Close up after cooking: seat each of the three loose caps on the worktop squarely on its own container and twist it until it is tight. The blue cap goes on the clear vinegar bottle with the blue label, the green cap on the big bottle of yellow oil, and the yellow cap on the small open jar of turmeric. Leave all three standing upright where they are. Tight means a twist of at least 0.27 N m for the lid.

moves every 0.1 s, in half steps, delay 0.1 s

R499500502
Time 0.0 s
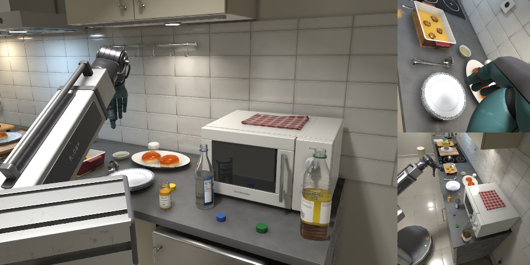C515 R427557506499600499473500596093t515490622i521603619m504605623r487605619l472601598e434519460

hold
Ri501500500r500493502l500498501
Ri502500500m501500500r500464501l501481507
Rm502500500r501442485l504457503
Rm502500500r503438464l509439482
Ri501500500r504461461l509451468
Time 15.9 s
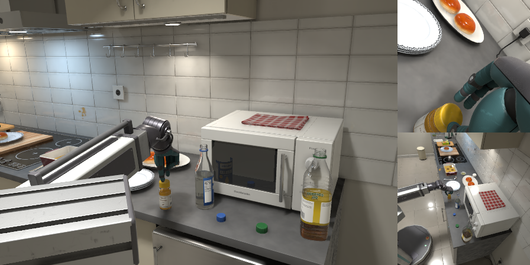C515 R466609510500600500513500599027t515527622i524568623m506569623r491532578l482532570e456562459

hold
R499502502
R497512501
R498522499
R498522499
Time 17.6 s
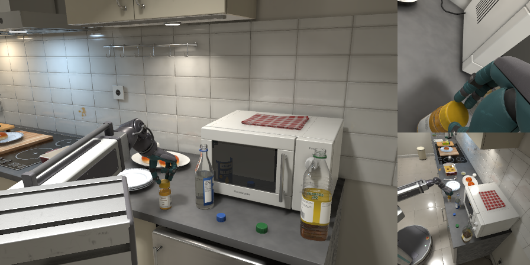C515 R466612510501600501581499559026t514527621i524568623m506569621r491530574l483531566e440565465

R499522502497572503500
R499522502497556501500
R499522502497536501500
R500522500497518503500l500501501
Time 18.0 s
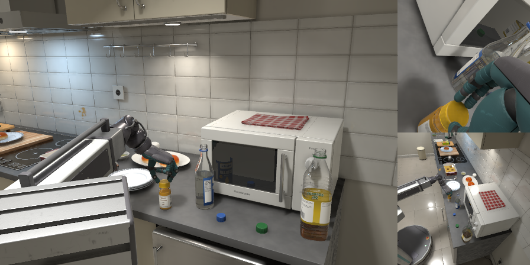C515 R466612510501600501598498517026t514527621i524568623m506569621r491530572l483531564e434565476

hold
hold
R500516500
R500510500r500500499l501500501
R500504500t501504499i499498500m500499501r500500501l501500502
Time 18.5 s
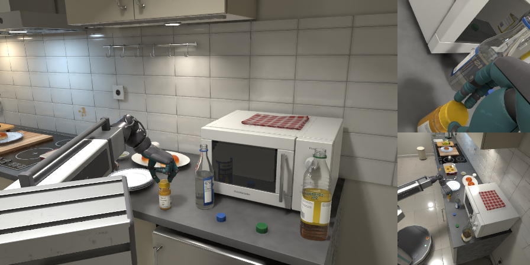C515 R466612510501600500599499513026t514528621i524568623m506569621r491530572l482531564e434564479

R500496500t501499500i499501500m500501501r500501503l500500504
R500490500t501496500i499503500m500503501r500501504l500501506
R500486500t500498501i500501500m500500501r500501504
R499488502500490500500t500502500m500499500
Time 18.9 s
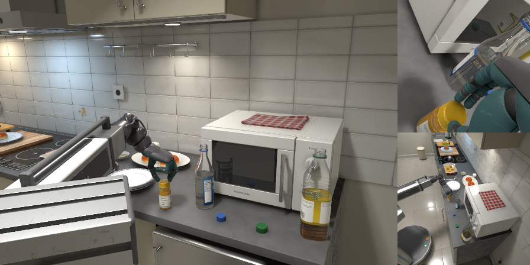C515 R466611510500600500599500513027t515527621i523569623m506570622r491531575l482531567e434563478

R499494502500480500500t501510498i500495500m500495499r500500498l501500500
R500498500500476500500t500500501i500499500m500499500r499500500l500501501
R500500500500478500500r500500501
R499500502500486500500t499495501r500500501
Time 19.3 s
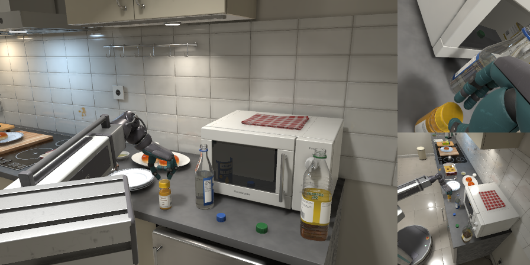C515 R465609510500600500597500524021t516532621i524567623m506567622r491531577l482532569e435562475

hold
hold
hold
R501514503
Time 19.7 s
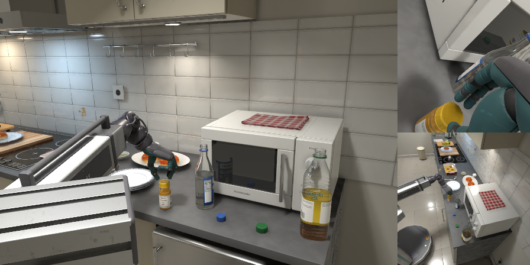C515 R465609510500600500595500530027t515527622i524568623m506568623r491531579l482533570e435561474

R501524503
R498524504
R498522504
R499526502
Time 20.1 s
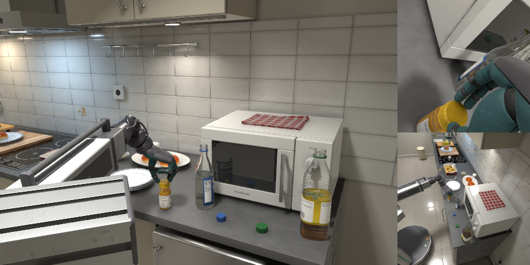C515 R466612510501600500595499530027t515526622i524568623m506568622r491531579l482533570e435564474

R497528503
R497528503
Rt501501501
Ri500500501m501501503
Rm501502503
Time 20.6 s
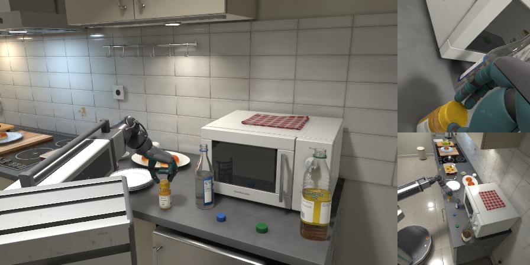C515 R466612510502600500595498530027t514526622i524568623m506568621r491531579l482533570e435565474

hold
R497532503498508504500t501502500m501502503
R497534503498518504500
R497534503499534506500
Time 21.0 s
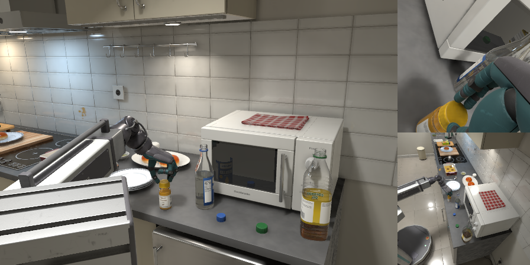C515 R466612510502600501596498528027t514526622i524568624m506568622r491531579l482533570e434565475

R497534503499548506500i500501499m500502503
R497534503499554506500
R497534503498554505500t502502500
R497534503499542506500
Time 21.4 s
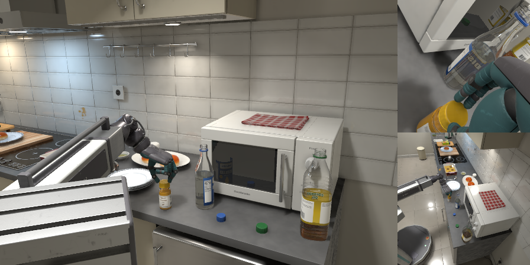C515 R466612510503600501600497498027t514526622i524569623m507568622r491531579l482533570e433565483

R497534503499528506500
R497534501499514506500t505502501
Rm499501503
Rt506502501i499500500
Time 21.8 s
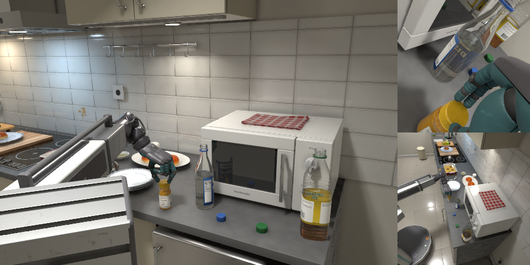C515 R466612510503600500597497476027t512527622i524569623m507569623r491531579l482533570e433565489

Rm498500503
R497532501499504506500t506503500
R497536501499514506500t506503499
R497538501501524507500t505504499
R499520502501528503500i499496500m500495499
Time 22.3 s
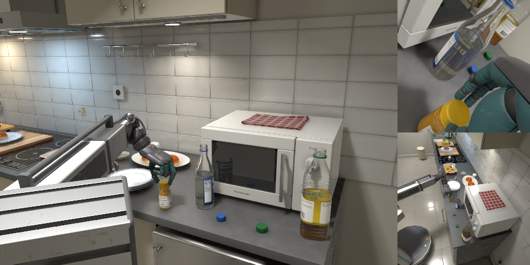C515 R465615510502600499596498472033t517524623i524572623m505573626r491531579l482533570e433566491

R500506500501526503500t501505499i499495500
R499506502501518503500t500505499i499494500m500494498
R499506502t499506498m501493497
Rt498507498i499494499
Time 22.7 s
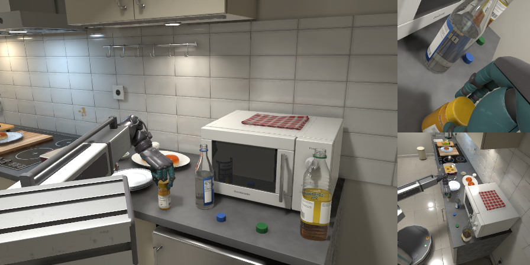C515 R465617510500600500590500456032t519524623i523571623m505572626r491531579l482533570e435567494

Ri499494499m501493496
R499504502t498509498i500494499
Rt497510498i500494499m500493496
R499502502t497507498i500497499m500495497
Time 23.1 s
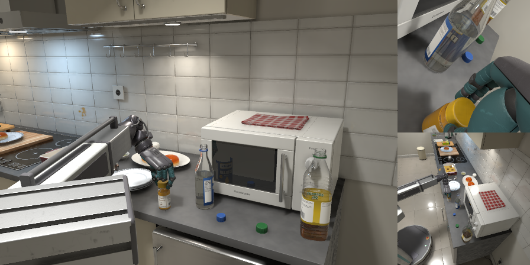C515 R465617510500600500590500456032t518523622i523570623m506571624r491531579l482533570e435567495

Rt497503499i499501500m500499498
Rt498499499i499507500m500504498
Rt498498499i499508500m500505499
Rt499497499i500507500m500504499
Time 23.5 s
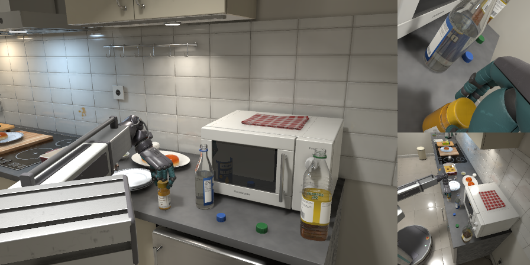C515 R465617510500600500590500456035t515523622i523572623m506573622r491531579l482533570e435567495

Rt500495500m500503501
Rt501496501m500502501
Rt501497501
R499496502
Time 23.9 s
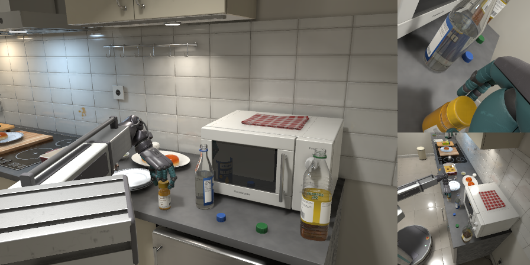C515 R465617510500600500590500456045t514518622i523578623m506578622r491531579l482533570e435568495

R499482502
R500470500
R500470500
R499476502500498500500t501502500i501498500m500499500
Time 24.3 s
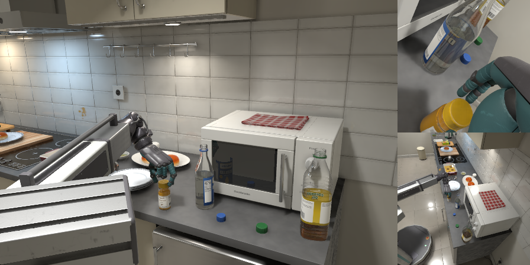C515 R465613510500600500590500456046t514517622i523579623m506578622r491531579l482533570e435564495

R501486503498490499500t501506500i501495500m500496500
R502494501498476499500i500492500m500492500
R502498501500458500500i500494500m500496500
R500498500500446500500t500504500i500494500m500496500
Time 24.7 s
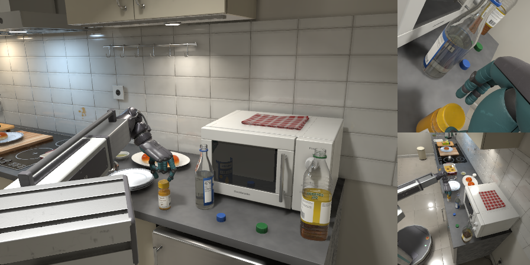C515 R465610510500600499593500464038t515521622i524574623m506574622r491531579l482533570e434562493

R500498500501454498500m500496500
R500500500501468498500t499504500
R499500502500484500500t500507498i499495499m500497499r500500498l501500500
Rt500501500i499500500m500500501r500500499
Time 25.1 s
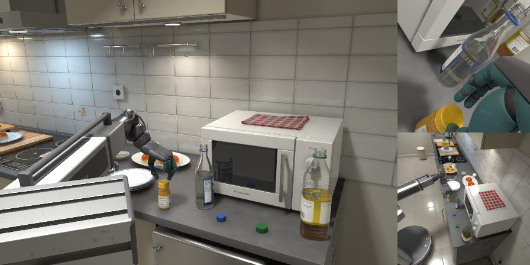C515 R466609510500600500600500495029t515525622i524568623m506569622r491531579l482533570e433562483

Rt500501500i500501500m500500501
Rt500498501l500500501
R499502502
R498512499
R496520498
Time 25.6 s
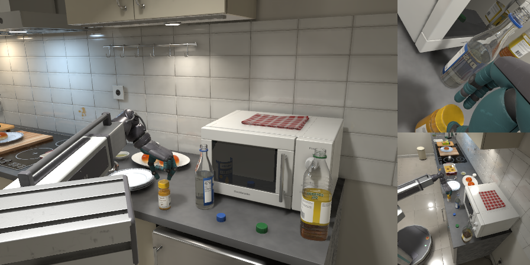C515 R465609510500600500600500497026t515527622i524568623m506568623r491531578l482532570e434562483

R497522501
R499522502
R497524501
R497528501t500501500
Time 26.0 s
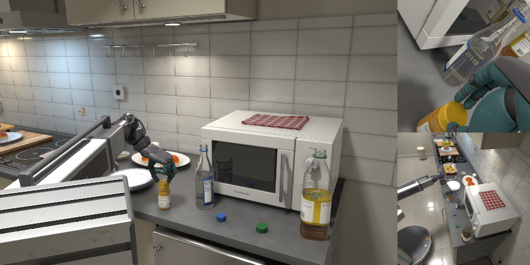C515 R465612510501600500600499497027t515526622i524568623m506568623r491531578l482532570e433564483

hold
hold
R498530504498512504500t500503499i499498500
R496532505500524504500t500508498i499496499m500498499r500499497l501500498
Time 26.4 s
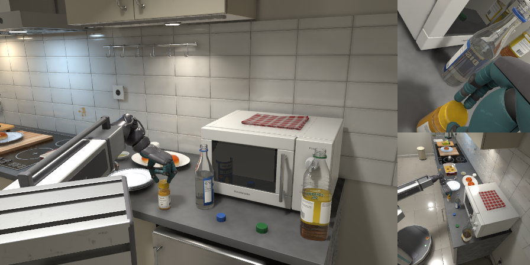C515 R465612510502600500600498498027t515526622i524569623m506568622r491531578l482532570e433565483

R497532503500530504500r500499496l501499496
R497532503498530504500r500499496
R497530501498520504500m499496501r500499496l501499497
Ri499497500r500499496
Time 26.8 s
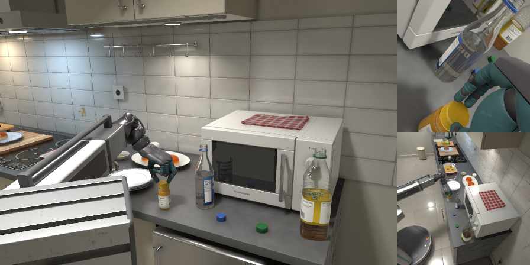C515 R465613510502600500598498479026t511528621i524568622m507570621r492530575l482531567e433565488

Rr500500498
hold
R497532501500504504500l501501501
R497534501500514504500
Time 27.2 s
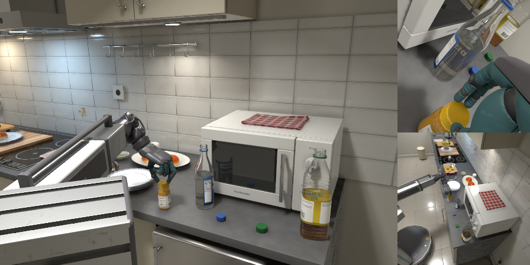C515 R465612510502600500597498476026t511528621i524568623m507570622r492530573l482531565e433565489

R497538501499524506500
R497538501499528506500
R497538501499528506500
R497538503499518506500
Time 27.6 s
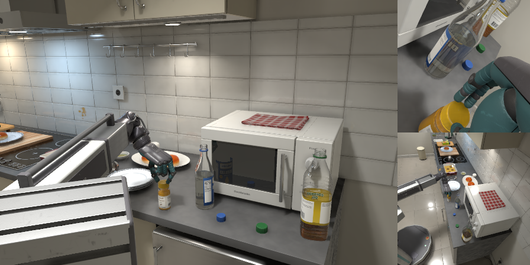C515 R465613510502600500592498461026t511527621i524568623m507569621r492530573l483531565e433565493

Rr500500498
Rl501500500
R497538501500502504500
hold
hold
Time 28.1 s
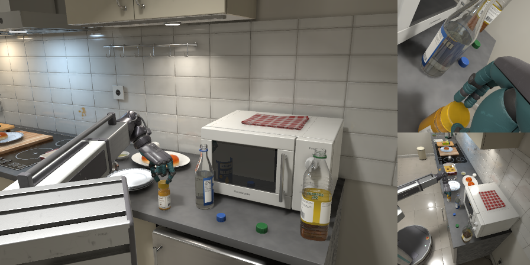C515 R465613510503600500590498457026t510527621i524568623m507569621r492530573l483531565e434565495

R497538501499486506500
R497538501499474506500
R497538503500480504500
R497538503
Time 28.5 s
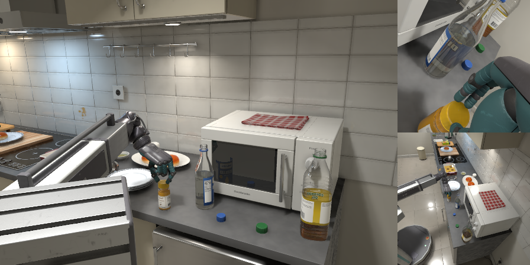C515 R465613510502600499594498466027t512527621i524569623m506569621r492530573l483531565e433565493

hold
hold
R498536504500494504500
R498532504499490506500
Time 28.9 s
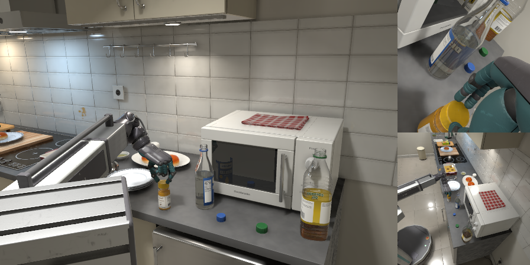C515 R465613510503600500595497469027t513527621i524569623m506569621r492530573l483531565e433565492

R499524502499490506500
R499516502502492505500t501505499i500497499m500498500r500500499
R499508502t500502500i500499500m500499500r500500499
R501498503t499499500i500501500m500501500r499500500l499500500
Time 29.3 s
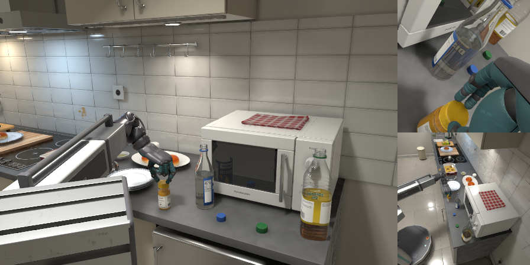C515 R465612510501600500597499475026t515527621i524569623m506568622r492530573l483531565e433564489

R501490503r499500500l499500500
R502482501r500500499l501500500
R503472497500498500500t500498500i500502500m500501500r500500502l501500502
R510466491500494500500t501497501i500502500m500502501r500501503l501501502
